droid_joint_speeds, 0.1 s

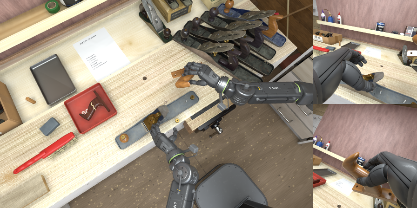R joints 60 25 -70 87 -13 -32 93, 683 13 260, 62 48 -62, 69 5 72, 17, tips 14 27 106, 17 57 107, 2 56 104, -10 74 103, -23 80 90. L joints 43 55 -61 114 4 -47 125, 590 179 185, 52 -60 -61, -82 -55 -15, 53, tips 12 -7 104, 18 -72 105, 3 -73 105, -10 -90 102, -25 -91 84. Torso joints 880. Base. Camera 476 300 968, 26 -17 -95, -59 -81 -1

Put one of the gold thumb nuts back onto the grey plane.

[0.20, 0.03, -0.24, -0.20, 0.89, 0.32, -0.01, 0.97, 0.000, 0.000, 0.000, 0.000, 0.000, 0.000, 0.000, 0.000, 0.000, 0.000, 0.000, 0.000, 0.000, 0.000, 0.000, -0.35, -0.63, -0.04, -0.24, -0.49, -0.76, 0.40, 0.34, 0.000, 0.000, 0.000, 0.000, 0.000, 0.000, 0.000, 0.000, 0.000, 0.000, 0.000, 0.000, 0.000, 0.000, 0.000, 0.000, 0.000, 0.000, 0.00]
